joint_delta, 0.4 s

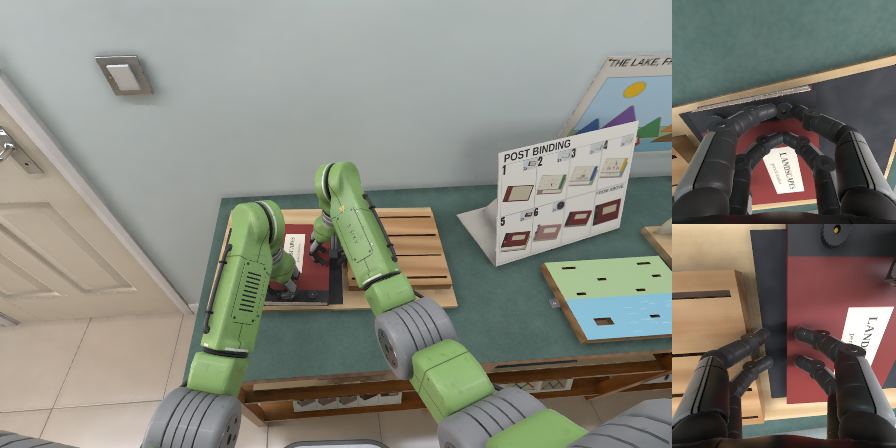R joints -20 19 37 50 136 131 65, 564 -1 49, 1 6 -100, 2 100 6, 27, tips 18 -22 147, 18 20 146, -18 20 146, -18 -22 146. L joints -11 -21 68 63 130 134 36, 477 122 52, 7 -1 -100, 26 97 0, 14, tips 19 14 145, 18 -16 145, -18 -5 145, -18 4 146. Torso joints 692. Base. Camera 105 -1 733, 63 -2 -77, -2 -100 0

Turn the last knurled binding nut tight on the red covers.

R498505483492499483512507t500501500i500507503m500506503r500501500 L499481548456534483177486t500469481i500543471m500541466r500457464 T499 B500500500
